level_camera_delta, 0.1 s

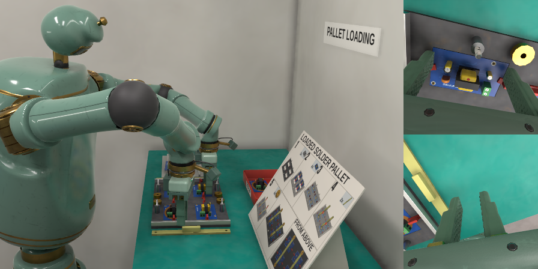R -45 528 1053, 0 100 0, -13 0 -99, 24. L 26 582 1407, 0 100 0, 7 0 -100, 90. Base. Camera 611, 0 28 96, 100 -1 0

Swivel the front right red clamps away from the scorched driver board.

R500500500 L492501500500500500500 B500500500
